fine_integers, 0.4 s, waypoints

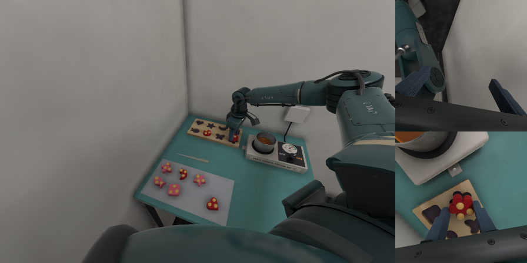R 483 -423 847, -1 0 -100, -45 89 0, 44. L 42 291 546, 58 -4 -81, 51 79 33, 110. Base. Head -27 43. Camera 104 -37 1341, 66 -33 -68, -45 -89 0
48295,-42300,84710,7207,-30518,44,4382,4190,29098,54633,8301,23937,2190,11000,0,0,0,-4650,7429

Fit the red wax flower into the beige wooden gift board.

48221,-42436,83946,7063,-30548,42,3908,4197,29095,54632,8299,23936,2189,11000,-3,8,0,-4632,7402
